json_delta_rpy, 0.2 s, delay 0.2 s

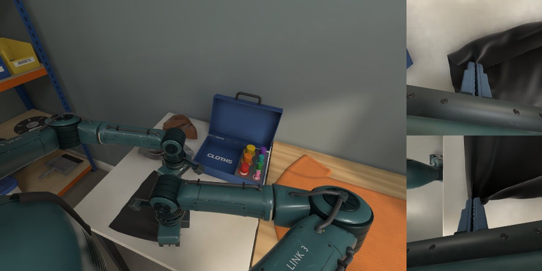R 285 -98 44, 4 1 -100, 93 38 4, 2. L 444 -27 20, -2 -1 -100, -96 28 2, 2. Base. Camera 78 -235 605, 73 24 -64, 35 -93 5

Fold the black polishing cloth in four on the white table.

{"right": {"position": {"x": -1.3, "y": 2.8, "z": 2.3}, "rotation": {"roll": 0.4, "pitch": -2.0, "yaw": 7.1}, "grip": 0.03}, "left": {"position": {"x": 1.5, "y": -1.4, "z": 7.1}, "rotation": {"roll": -0.8, "pitch": 1.6, "yaw": -1.7}, "grip": 0.03}}
